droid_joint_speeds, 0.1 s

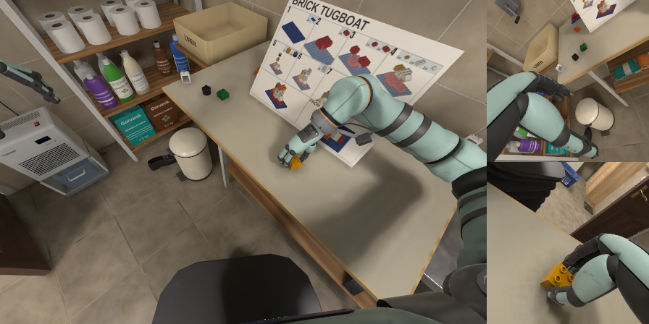R joints 46 61 -32 114 -107 96 99, 398 -177 920, -1 0 -100, -24 97 0, 26, tips 14 17 105, 17 56 106, 3 56 106. L joints 75 115 -45 127 133 -69 28, 398 304 1130, 0 0 -100, -87 49 0, 74, tips 12 4 105, 18 -83 106, 3 -82 105. Torso joints 226. Base. Camera 144 -8 1336, 54 -7 -84, -11 -99 2

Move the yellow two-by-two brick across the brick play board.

[0.00, -0.01, -0.01, -0.02, 0.00, -0.01, -0.01, 0.86, 0.000, 0.000, 0.000, 0.000, 0.000, 0.000, 0.000, 0.000, 0.000, 0.00, 0.00, 0.00, 0.00, 0.00, 0.00, 0.00, 0.08, 0.000, 0.000, 0.000, 0.000, 0.000, 0.000, 0.000, 0.000, 0.000, 0.000, 0.000, 0.000, 0.00]
